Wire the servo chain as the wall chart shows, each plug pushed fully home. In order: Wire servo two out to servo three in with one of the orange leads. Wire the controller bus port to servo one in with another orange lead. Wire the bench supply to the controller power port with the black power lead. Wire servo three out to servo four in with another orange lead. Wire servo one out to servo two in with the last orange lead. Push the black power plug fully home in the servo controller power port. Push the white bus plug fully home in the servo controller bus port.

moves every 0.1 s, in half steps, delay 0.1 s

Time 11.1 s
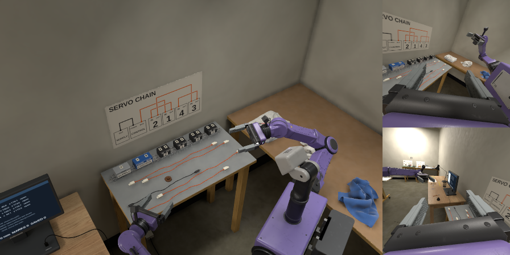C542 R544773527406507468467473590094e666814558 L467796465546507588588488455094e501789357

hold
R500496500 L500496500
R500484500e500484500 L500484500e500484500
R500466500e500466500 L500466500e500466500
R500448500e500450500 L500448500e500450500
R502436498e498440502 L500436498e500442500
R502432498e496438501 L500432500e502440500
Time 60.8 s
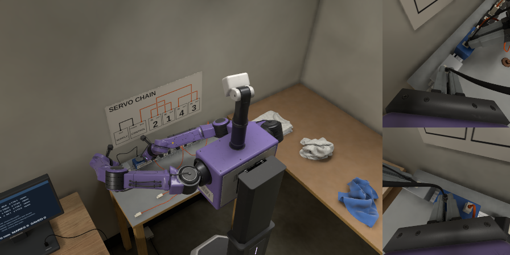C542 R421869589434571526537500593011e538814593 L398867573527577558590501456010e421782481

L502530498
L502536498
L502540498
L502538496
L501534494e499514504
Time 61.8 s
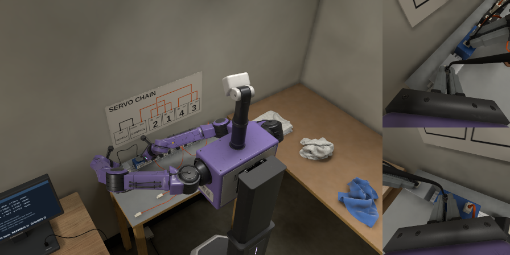C542 R422869589434571525536501593011e538814593 L398870574528577558590501456011e421785481

R500502500500500500515 L501506496498500500516
R502498500 L502498498500500500500
R506494497 L502492496
R513482496 L501484492
R525468497e521494529 L499468490
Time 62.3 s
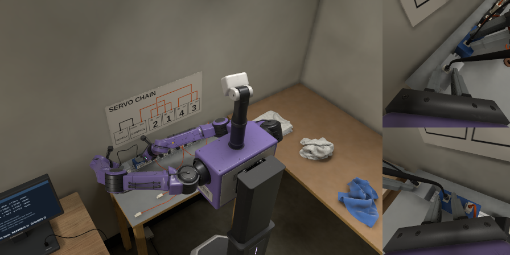C542 R422869589434571525536501593026e538814594 L398869574528577558590501456027e421784480

R536452501e527488542 L497456490500500502500
R555438513509494493500 L497442492502502514500
R571426529520490484500 L495430493504504529500
R587424543529486477500 L500420498505506541500
R598428555534486474500 L506416501504504547500
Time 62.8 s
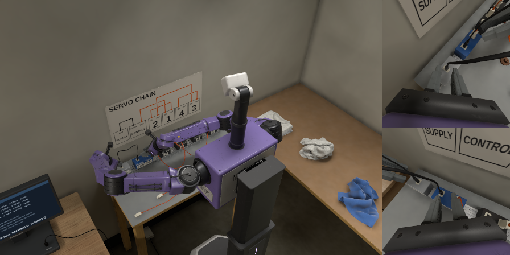C542 R433855592437572529532490594026e546806607 L397857572519579559588513455027e422778472

R605438562534486472500 L515416506502502549500
R610444568534488470500 L525420509500500546500e518444466
R614452571532490468500 L539428511498498546500
R620458572531494466500 L551438509496496544500
R624466568527496463500e568430537 L566456502493494541500
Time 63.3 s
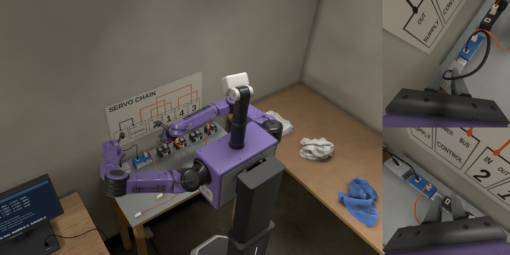C542 R456844606449575542519463591026e559790619 L403841573491580559579542454027e426766465

R629474565525496461500 L573472495489492539500
R634482559521496458500 L578494486485490536500
R636490556519498458500 L577506478483490536500
R639498548516498456500 L574518469480488532500
R640506542512500453500 L571524463476488529500
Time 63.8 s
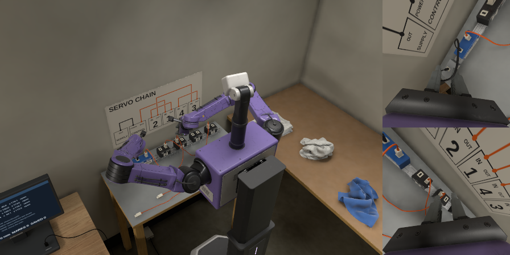C542 R483840618469579553504446584026e574777625 L419839570466580549568557454027e430752471

R639512534508500451500 L568532456473488525500
R638518528504500450500 L564536454467490522500
R634524521502498450500e552474503 L560538455465490520500
R629526516500498450500 L556538455462490517500
R625530512496498451500 L554540454460492513500
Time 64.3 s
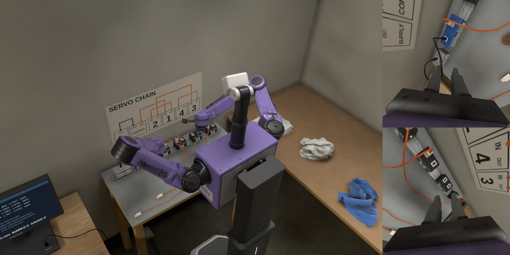C542 R509843623493583556485444581026e584770626 L431845562451582530563557447027e434744486

R620530507494498451500 L552540454458492511500
R617532503492498451500 L548540454457494509500
R611534500492496451500 L546538455457494509500
R607536498490496452500 L546538455457496507500
R603538495488494452500 L546538455455496504500
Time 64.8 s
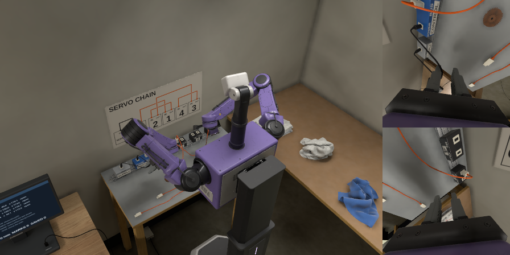C542 R535850625523582552464457583026e591766625 L441854552443582499562542433028e443742511

R602538493488494454500 L546536453455498502500
R600538489488492454500 L547534450453498502500
R597540484486492454500 L549534448453500502500
R593542482485490456500 L551534444451500502506
R589546479485490456500 L551534444451502502500
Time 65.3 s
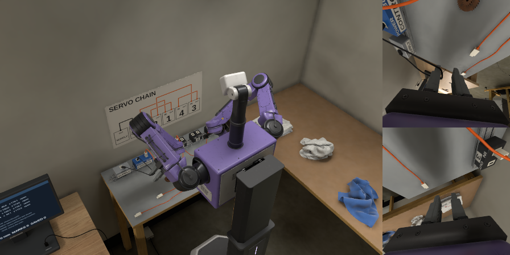C542 R552858624544576547449478583026e591766625 L448862545441577475561522424027e447748525

R581550480485490458500 L538536458455504502500
R561550484488492464500 L524540471464504499500
R542546487491494475500 L513538479474502499500
R528536487494496487500 L510528485
R520528486e498528504 L510518487
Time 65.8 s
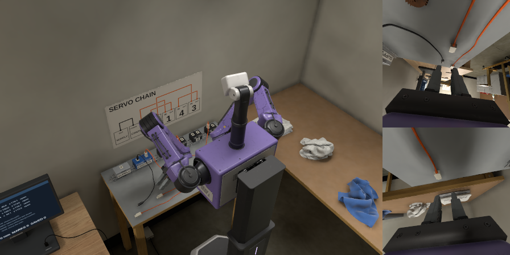C542 R567868621560567545441499581026e585771626 L455870538440567457559501420026e454758537

R513518490 L507510493
R507512493 L502508496500500500500
hold
hold
hold
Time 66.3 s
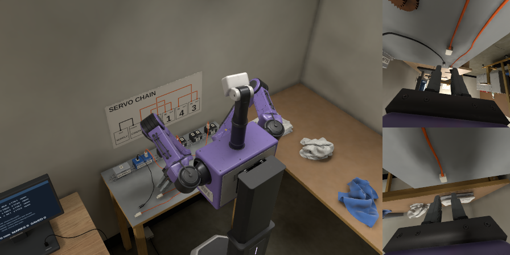C542 R569872619560567544441500581026e584774627 L456872536440567456559500420026e454761539

hold
L483498488500498500500
L463494473500496498500
L435484455502494498500
L417474443502494496500
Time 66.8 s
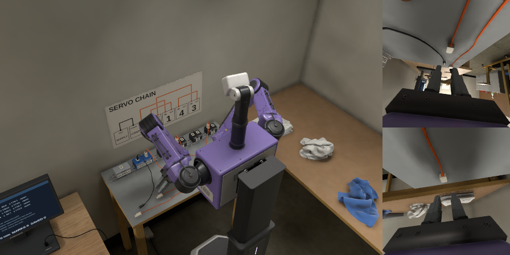C542 R569872619560567544441500581026e584774627 L452871534441567455560500420026e453761538

L405468436504492497500
L407472436502492496500
L426494446502492496500
L448516463
L473528478
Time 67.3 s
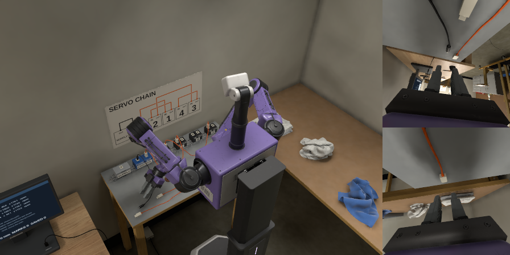C542 R569872619560567544441500581026e584774627 L435867521446570454565500424026e443752522

L487528492500498500500
L496520498
L498512500
hold
R500500500 L500502500
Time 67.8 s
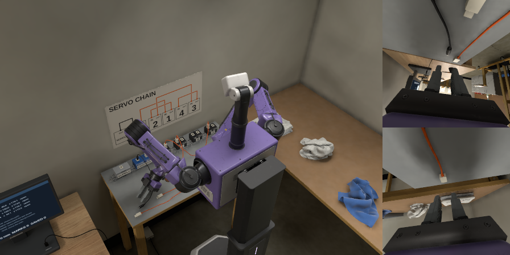C542 R569872619560567544441500581026e584774627 L432872520446570453566500425026e440755522

hold
hold
L500516500
L500532502
L500550502
L500558502
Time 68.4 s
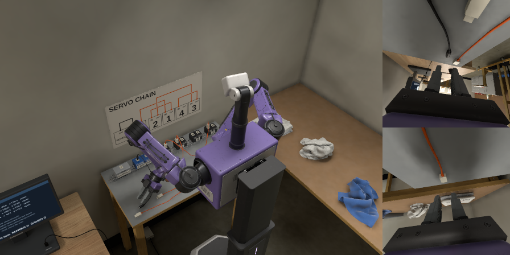C542 R569872619560567544441500581026e584774627 L432876520446570453566500425026e440759524

L500554500
L502542498502500500500
L500526500
L502516500
hold
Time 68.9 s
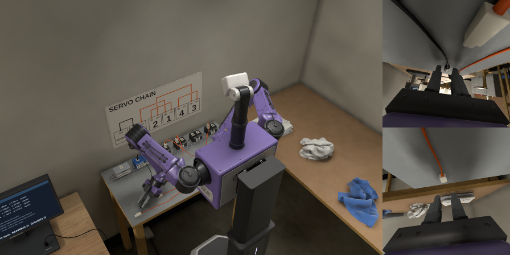C542 R569872619560567544441500581026e584774627 L432884520446570453566500425026e439766527

L500504500
hold
hold
hold
L500500500500500500474
hold
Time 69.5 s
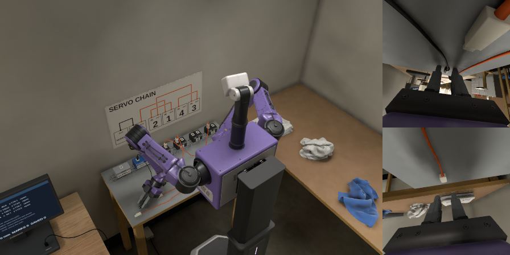C542 R569872619560567544441500581026e584774627 L432885520446570454566500425017e439767527

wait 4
L500498500
L500488502504498499500
L499476504510498497500
L497464510523496495500
L494458515535496492500
